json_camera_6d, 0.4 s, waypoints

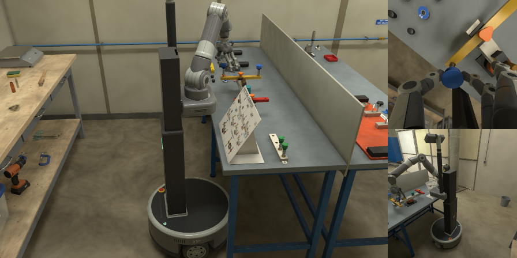R 215 -458 2434, 2 86 51, 70 35 -62, 34, tips 0 -30 175, 30 96 176, 0 28 177, -30 95 176. Base. Camera 1078, -1 -86 -51
{"arm": {"position": [0.215, -0.458, 2.434], "rotation": [0.713, -0.370, 0.596, 0.701, 0.349, -0.623], "gripper": 0.034, "thumb": [0.000, -0.030, 0.175], "index": [0.030, 0.096, 0.176], "middle": [0.000, 0.028, 0.177], "ring": [-0.030, 0.095, 0.176]}, "base": [0.000, 0.000, 0.000]}

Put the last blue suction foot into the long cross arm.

{"arm": {"position": [0.213, -0.457, 2.432], "rotation": [0.713, -0.368, 0.596, 0.701, 0.348, -0.623], "gripper": 0.020, "thumb": [0.000, -0.006, 0.167], "index": [0.030, 0.096, 0.176], "middle": [0.000, -0.007, 0.162], "ring": [-0.030, 0.095, 0.176]}, "base": [0.000, 0.000, 0.000]}
